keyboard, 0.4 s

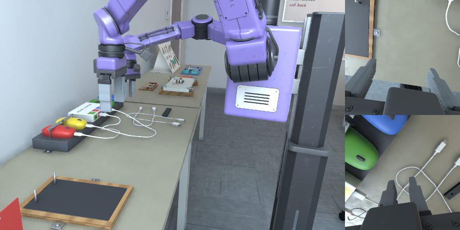R -179 323 1279, -1 100 0, 75 0 66, 25. L -152 221 790, 0 100 0, 17 0 99, 92. Base. Camera 413, 1 30 95, 100 -4 0

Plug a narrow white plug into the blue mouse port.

R> d31 f3 w71 e30
